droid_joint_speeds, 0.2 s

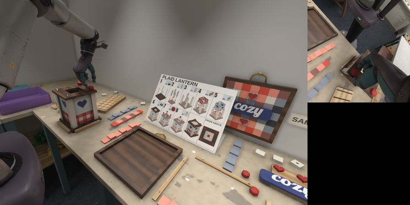R joints -36 42 6 62 4 96 -157, 458 335 235, 25 8 -96, -91 -30 -27, 21, tips 15 21 124, 15 72 126, 6 43 74, -10 40 66, -21 39 59. Torso joints 675. Base. Camera 152 -400 466, 67 62 -41, 69 -72 4

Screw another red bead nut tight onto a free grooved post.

[0.01, 0.04, 0.04, 0.09, -0.10, -0.10, -0.26, 0.78, 0.000, 0.000, 0.000, 0.000, 0.000, 0.000, 0.000, 0.000, 0.000, 0.000, 0.000, 0.000, 0.000, 0.000, 0.000, 0.002, 0.000, 0.000, 0.00]
